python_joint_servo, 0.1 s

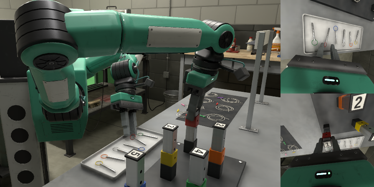R joints 0 126 7 103 -45 93 -121, 433 -475 126, -12 12 -99, -71 -71 -1, 29. L joints 119 -18 -91 97 99 -49 72, 281 -349 27, 2 -52 -85, -76 -56 33, 23. Torso joints 360. Camera 163 -1027 354, 21 94 -28, 98 -21 1
right.servo_j([-0.006, 2.192, 0.124, 1.792, -0.794, 1.617, -2.106])
right.gripper.move(0.029)
left.servo_j([2.070, -0.323, -1.584, 1.699, 1.733, -0.859, 1.249])
left.gripper.move(0.023)
torso.move(0.360)

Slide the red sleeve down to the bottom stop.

right.servo_j([-0.004, 2.191, 0.124, 1.792, -0.794, 1.616, -2.106])
right.gripper.move(0.000)
left.servo_j([2.070, -0.322, -1.584, 1.698, 1.734, -0.859, 1.249])
